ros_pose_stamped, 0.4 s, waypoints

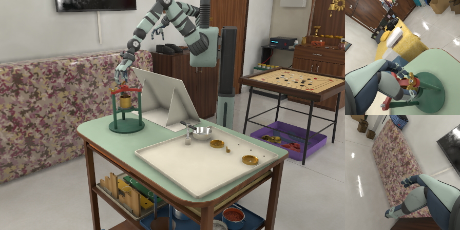R 422 -331 356, 2 1 -100, 98 -18 1, 74, tips 13 -4 105, 20 83 105, 5 83 105, -8 34 55. L 438 491 230, 0 0 -100, -38 -92 0, 41, tips 12 -6 104, 20 -60 106, 5 -61 105, -8 -34 55. Base. Camera -85 1968 635, 16 -92 -36, -99 -17 0
right_pose: {position: {x: 0.4220, y: -0.3308, z: 0.3557}, orientation: {x: 0.767, y: 0.642, z: 0.008, w: 0.003}}
right_gripper: {position: 0.0742}
right_thumb: {thumb_x: 0.0128, thumb_y: -0.0038, thumb_z: 0.1046}
right_index: {index_x: 0.0201, index_y: 0.0828, index_z: 0.1051}
right_middle: {middle_x: 0.0053, middle_y: 0.0833, middle_z: 0.1049}
right_ring: {ring_x: -0.0085, ring_y: 0.0339, ring_z: 0.0553}
left_pose: {position: {x: 0.4380, y: 0.4912, z: 0.2298}, orientation: {x: 0.981, y: -0.195, z: -0.001, w: 0.001}}
left_gripper: {position: 0.0415}
left_thumb: {thumb_x: 0.0124, thumb_y: -0.0061, thumb_z: 0.1044}
left_index: {index_x: 0.0199, index_y: -0.0597, index_z: 0.1056}
left_middle: {middle_x: 0.0049, middle_y: -0.0606, middle_z: 0.1054}
left_ring: {ring_x: -0.0082, ring_y: -0.0338, ring_z: 0.0551}
base: {forward: 0.0000, left: 0.0000, turn_left: 0.000}

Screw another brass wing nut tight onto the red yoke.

right_pose: {position: {x: 0.4217, y: -0.3304, z: 0.3555}, orientation: {x: 0.767, y: 0.642, z: 0.008, w: 0.003}}
left_pose: {position: {x: 0.4393, y: 0.4834, z: 0.2278}, orientation: {x: 0.981, y: -0.194, z: 0.000, w: 0.002}}
left_gripper: {position: 0.0344}
left_thumb: {thumb_x: 0.0125, thumb_y: -0.0079, thumb_z: 0.1045}
left_index: {index_x: 0.0197, index_y: -0.0554, index_z: 0.1055}
left_middle: {middle_x: 0.0049, middle_y: -0.0562, middle_z: 0.1051}
left_ring: {ring_x: -0.0082, ring_y: -0.0338, ring_z: 0.0549}
base: {forward: 0.0001, left: 0.0000, turn_left: 0.000}
